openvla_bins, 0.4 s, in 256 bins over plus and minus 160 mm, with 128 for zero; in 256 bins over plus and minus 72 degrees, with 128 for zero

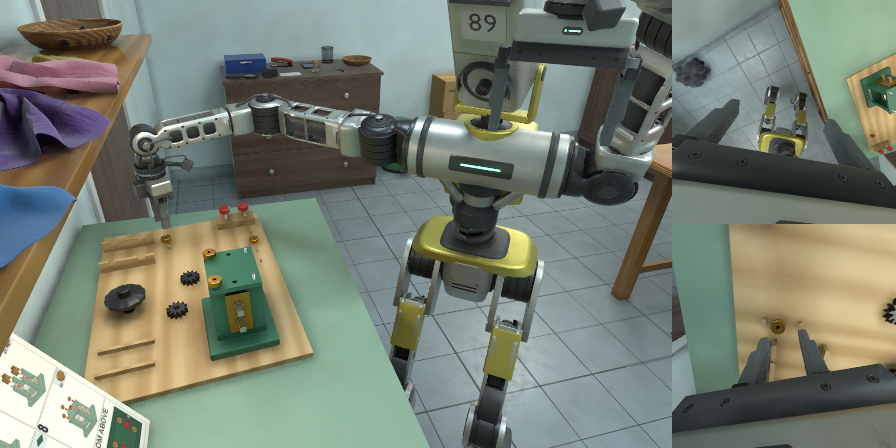R -430 -10 1156, 1 86 51, 63 40 -67, 37. L 247 -113 541, 0 86 51, -91 -21 35, 110. Base. Camera 1486, 0 -86 -51

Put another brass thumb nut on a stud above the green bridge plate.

124 135 138 128 124 126 85 128 128 128 128 128 128 255 128 128 128
